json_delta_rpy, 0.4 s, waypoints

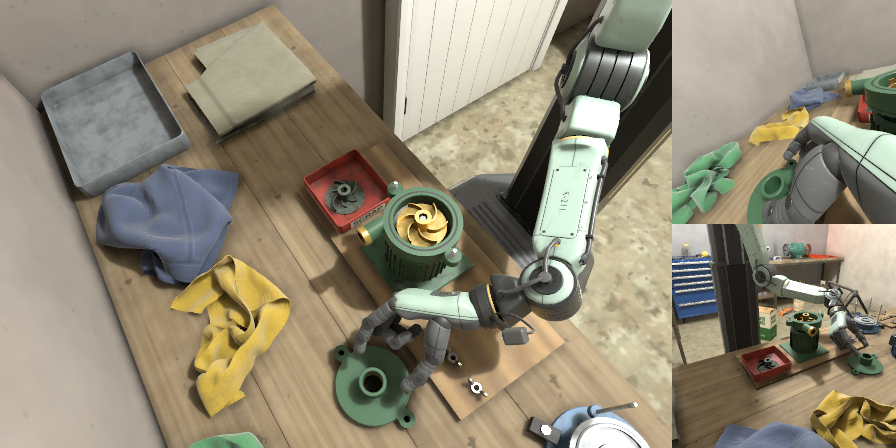R 663 250 69, 77 28 -57, 37 -93 3, 46, tips 19 11 149, 19 100 150, 8 52 90, -14 48 79. Camera 740 350 756, -16 -45 -88, -87 48 -8

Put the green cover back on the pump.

{"arm": {"position": {"x": 13.6, "y": 5.6, "z": -20.3}, "rotation": {"roll": 0.0, "pitch": 0.1, "yaw": 0.0}, "grip": 0.31, "thumb": {"thumb_x": 0.0, "thumb_y": 7.7, "thumb_z": 0.0}, "index": {"index_x": 0.0, "index_y": -6.3, "index_z": 0.0}, "middle": {"middle_x": 0.0, "middle_y": 0.0, "middle_z": 0.1}, "ring": {"ring_x": 0.0, "ring_y": 0.0, "ring_z": 0.1}}}
